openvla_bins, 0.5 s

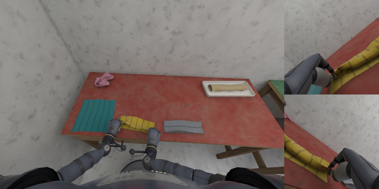R 66 240 776, 14 -2 99, 17 -98 -5, 0, tips 15 38 124, 17 50 125, 7 45 63, -10 43 56, -22 42 51. L -151 198 814, 12 -1 99, -17 98 4, 0, tips 16 -37 124, 17 -51 125, 6 -45 63, -10 -43 56, -22 -41 51. Base. Head 0 54. Camera 1607, 0 -58 -81

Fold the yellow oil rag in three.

127 133 130 135 129 127 0 128 128 128 128 128 128 128 128 128 128 128 128 128 128 128 128 131 128 134 129 127 1 128 128 128 128 128 128 128 128 128 128 128 128 128 128 128 128 128 128 128 128
